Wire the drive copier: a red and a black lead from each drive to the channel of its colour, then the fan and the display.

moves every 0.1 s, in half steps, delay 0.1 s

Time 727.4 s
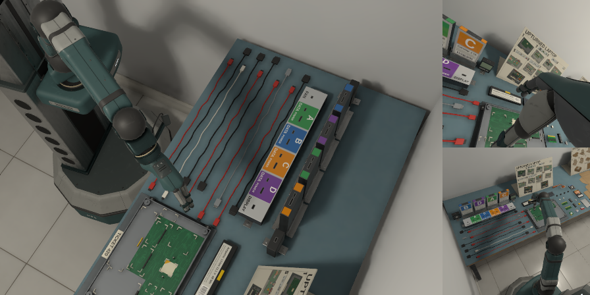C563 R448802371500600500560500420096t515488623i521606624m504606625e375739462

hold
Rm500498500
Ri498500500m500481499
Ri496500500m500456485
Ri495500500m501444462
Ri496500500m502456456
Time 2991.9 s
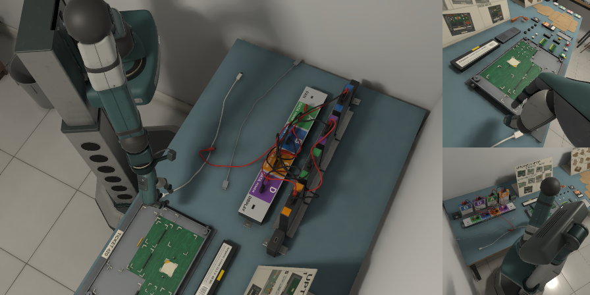C563 R434835380538591516468530410008t515530624i515564626m506544575e413695423

B440497549
B436497551
R500500500 B436497549
B439497548
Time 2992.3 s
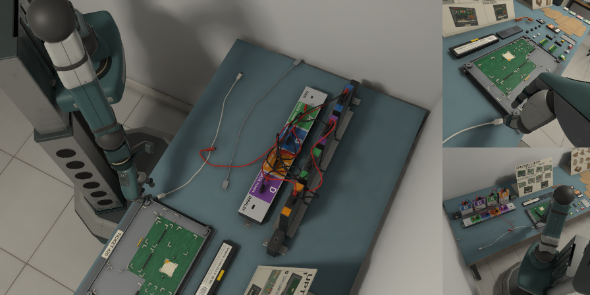C563 R419835385535591522482530406008t515530624i515564626m506544575e393695424

B445498544
B453498536
B464499529
B476499519
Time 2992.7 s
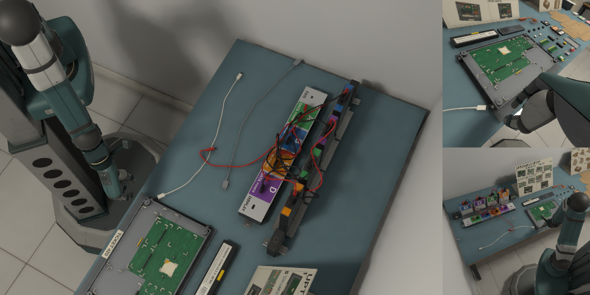C563 R408835387533591526493530405008t515530624i515564626m506544575e377695422

R502500500
hold
hold
hold
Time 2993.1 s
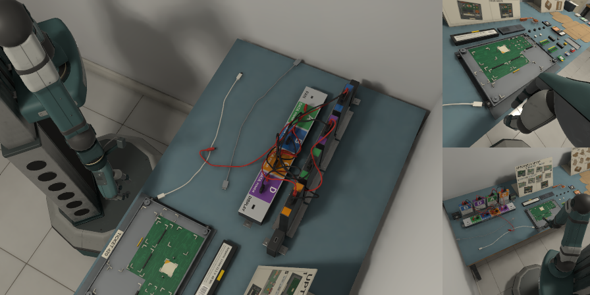C563 R407835387532591526494530405008t515530624i515564626m506544575e375695422

hold
hold
hold
R540510503492498488500t500499500i500501500
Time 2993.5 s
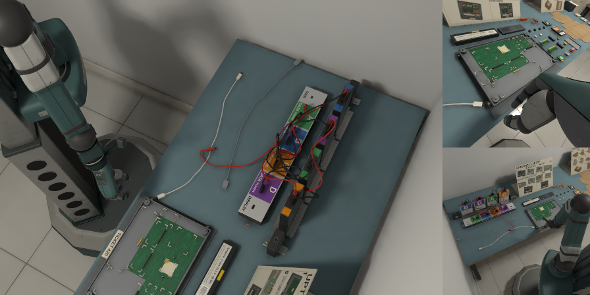C563 R407835387532591526494530405008t515530624i515564626m506544575e375695422

R580522505484496477500
R599526513482496473500
R600522521485496469500
R596516534485494467500
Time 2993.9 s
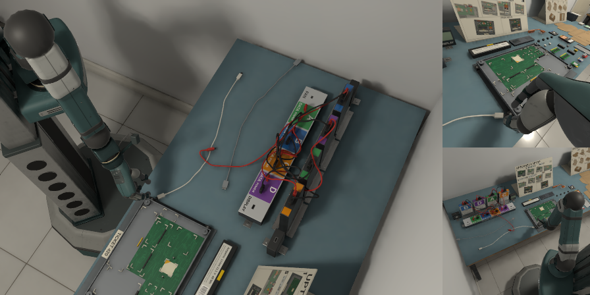C563 R425839389548586517501519402009t515529624i515564626m506544575e388703418

R592514544488494465500
R587512551490492464500
R581508558492492462500
R572506567496490463500
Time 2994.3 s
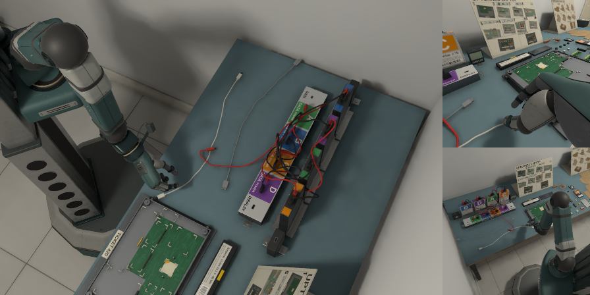C563 R444841398567573514510510401009t515529624i515564626m506544575e404714419

R565504572498490463500
R556502574500490464500
R548502577502488466500
R538508577503488468500
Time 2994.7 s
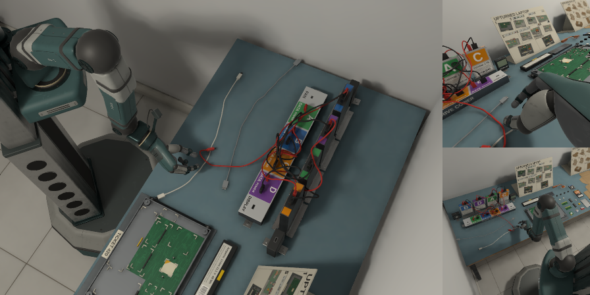C563 R457841413582554520520506402009t515529624i515564626m506544575e417726425

R526514571505488470500
R514526547503492480500
R505536521
R501526506
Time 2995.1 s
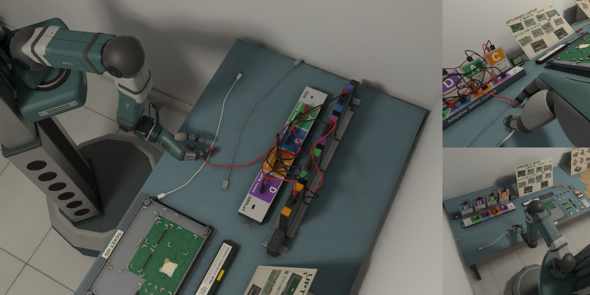C563 R461846424587541526526504404009t515529624i515564626m506544575e426740429

R500510500500500498500
hold
R500500500
hold
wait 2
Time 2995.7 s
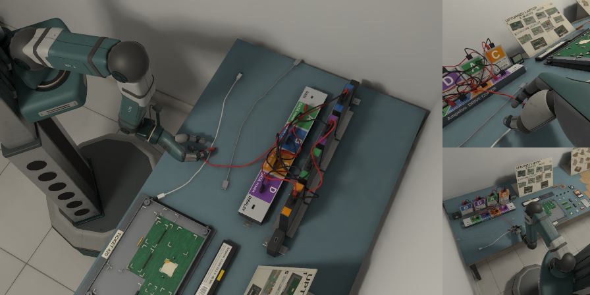C563 R461847424588541526526504404009t515529624i515564626m506544575e426742429

R502500498
hold
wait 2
R487506496500502502500t500498500i500502500
R473514493500504502500
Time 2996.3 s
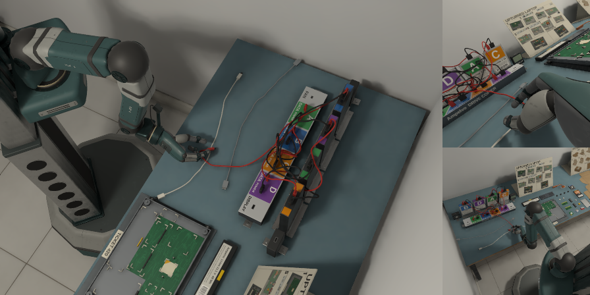C563 R461847424588541526526504404009t515529624i515564626m506544575e426742428

R471516493500504502500
R479512494
R489506496498502500500
hold
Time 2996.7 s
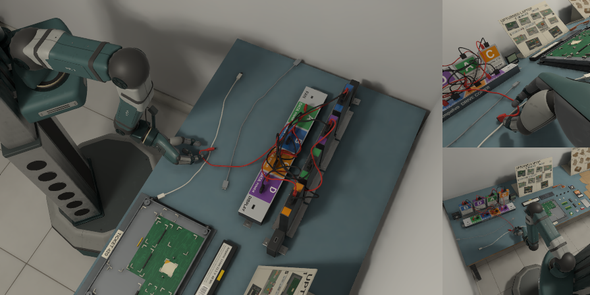C563 R455850422588542523523504403012t515527624i515566626m506544575e426746426

hold
hold
R521506506502496498500t501501500i500498500
R541512511502494498500t501502500
